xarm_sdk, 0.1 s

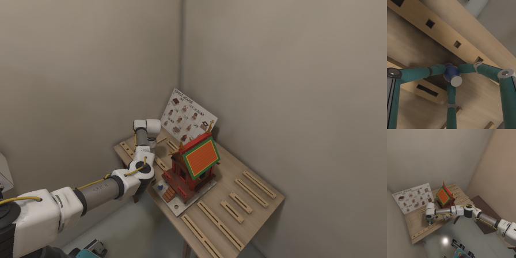R 651 -56 35, -7 23 -97, 26 94 20, 24, tips 0 -18 199, 16 10 199, -16 9 199. Base. Camera 69 -596 1037, 67 27 -69, 44 -90 7
arm.set_servo_cartesian([651.1, -56.0, 35.2, 168.1, -7.3, 165.9])
arm.set_gripper_position(117)
arm.move_thumb(0.0, -17.9, 198.8)
arm.move_index(15.8, 9.5, 199.1)
arm.move_middle(-16.3, 9.5, 199.2)
base.move(0.0, 0.0, 0.0)

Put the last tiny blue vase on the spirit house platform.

arm.set_servo_cartesian([650.2, -56.7, 48.8, 168.1, -7.3, 165.9])
arm.set_gripper_position(44)
arm.move_thumb(0.0, -10.6, 196.1)
arm.move_index(5.7, 3.7, 195.3)
arm.move_middle(-5.9, 3.9, 195.2)
base.move(0.1, 0.0, 0.0)
